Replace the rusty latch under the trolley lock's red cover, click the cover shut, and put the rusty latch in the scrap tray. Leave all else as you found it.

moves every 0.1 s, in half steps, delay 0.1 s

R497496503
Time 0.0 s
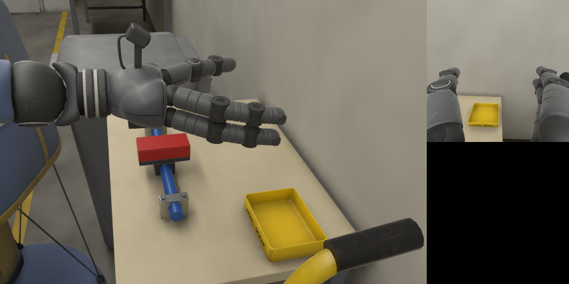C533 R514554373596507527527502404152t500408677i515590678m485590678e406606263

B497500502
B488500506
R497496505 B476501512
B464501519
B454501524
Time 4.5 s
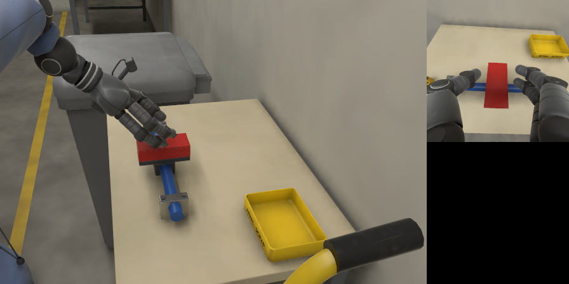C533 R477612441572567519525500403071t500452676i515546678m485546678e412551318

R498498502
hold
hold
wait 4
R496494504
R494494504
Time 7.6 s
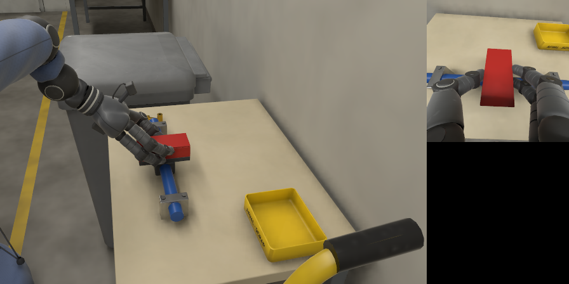C533 R475625441572567519526500404049t500465676i515536678m485536678e410546318

R496470502
R496470502
R498470502
R500468502
R498470502t500537484i500473491m500465488
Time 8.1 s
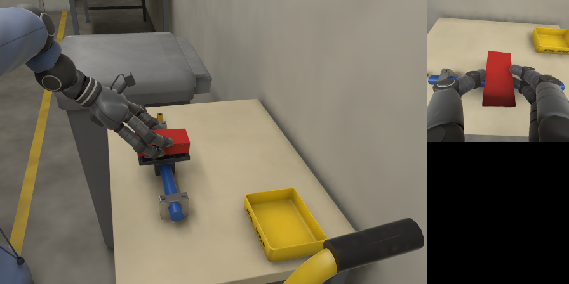C533 R475619441572567520526500404046t500466676i515532677m485537678e409543318

R498472502
R498480502
R498488502
hold
hold
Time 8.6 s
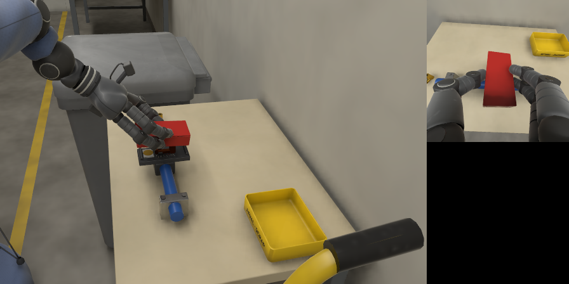C533 R475614441572567520526500404046t500467676i515532677m485537678e407541318

hold
R514500508
R532504515498500498500e512508510
R553508525496500492500e522510520
R571510534496498488500e531522531
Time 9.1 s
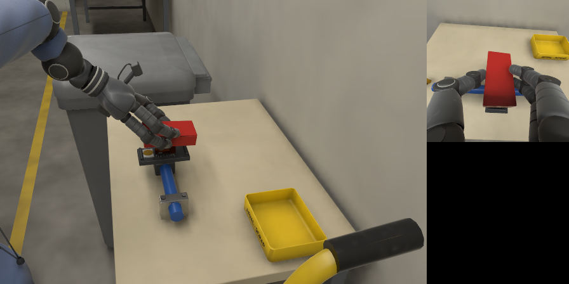C533 R480615443572566519526499404046t500467676i515532677m485537678e409541320

R585516538494498486500e537532535
R593520540494498482500e541538541
R591526540494498480500e539540539
R587532538494498480500e537544535
R571544532494498482500e533552529
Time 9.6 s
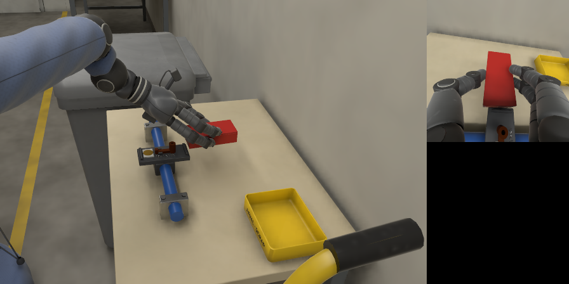C533 R505621453581557517527490404046t500467676i515532677m485537678e419547331

R555554525496498484500e528554521
R536556519498498488500
R520550510498498492500
R508540504498500494500
R500528502
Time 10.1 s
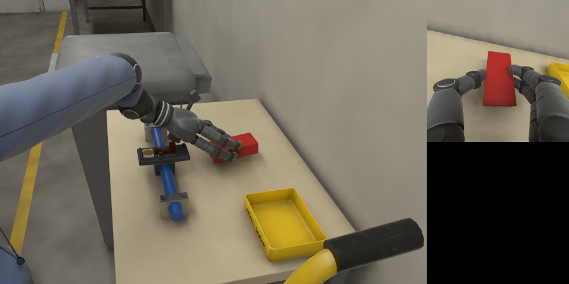C533 R517636458586548516526484405046t500467676i515532677m485537678e427559338

R496520502
R496516500t500528490i500479494m500473492
Rt500510497i500493498m500490498
R498506502t500499500i500501500m500501500
Rt500497500i500502500m500501500
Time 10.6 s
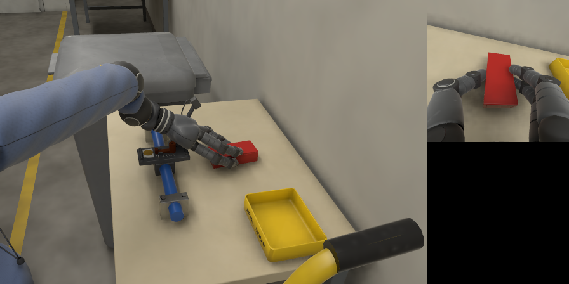C533 R517639458586549515526484405047t500466675i515533677m485538678e427561339

Rt500497500i500504500m500502500
Rt500496500i500505500m500503500
Rt500491501i500508500m500506500
Rt500493501m500504500
Rm500501500
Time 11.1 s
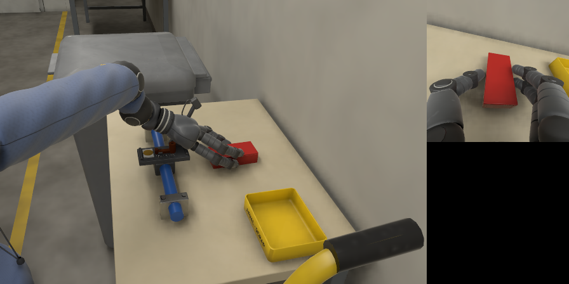C533 R517639458586550515526484405060t500459676i515539678m485544678e428561339

R496496502
R496480502t500499500i500502501
R492468500t500507500i500493501m500492500
R484466498t500512500i500488500m500488499
R470470493498500500500t500512500i500488500m500487500
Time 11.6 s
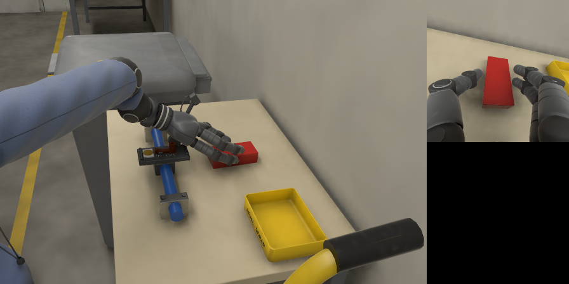C533 R516634458586548516526484405053t500462677i515537678m485538678e426559338

R452468489492500504500t500512500i500487500m500488500e492468500
R434462485488502510500t500511500i500489500m500488500e492450510
R420456480484504514500t500508498i500494498m500494498e492434522
R410454476480506516500t500502500i500498500m500498500e491426532
R409454474478506516500t500506498i500495499m500495499e489424536
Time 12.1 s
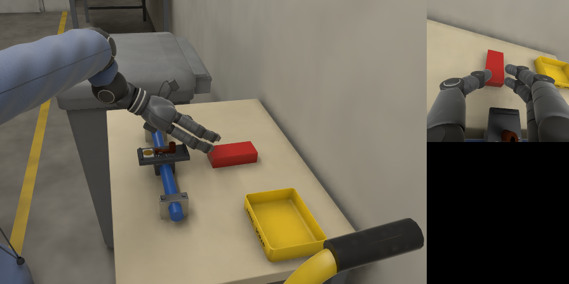C533 R501626453583555510527477407025t500476676i515523677m485524677e424548339

R414456476480506516500t500519493i500485495m500485495e481414538
R426464480482506514500t500499500i500500501m500500501e473398541
R438474485486506512500t500508497i500492498m500493498e467396541
R454486489492504508500t500490505i500507503m500506503e467418531
R470496491t500494503e474444519
